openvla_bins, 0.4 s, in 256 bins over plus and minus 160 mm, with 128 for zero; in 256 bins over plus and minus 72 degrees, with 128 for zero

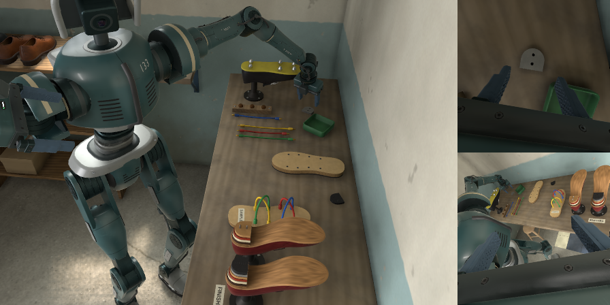R -325 -61 783, 70 5 71, 38 81 -44, 110. L 339 -223 1725, 17 57 80, 78 43 -46, 69. Base. Camera 1809, 0 -76 -65

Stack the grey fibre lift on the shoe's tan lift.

128 128 128 128 128 128 255 132 125 141 129 126 124 160 128 128 128
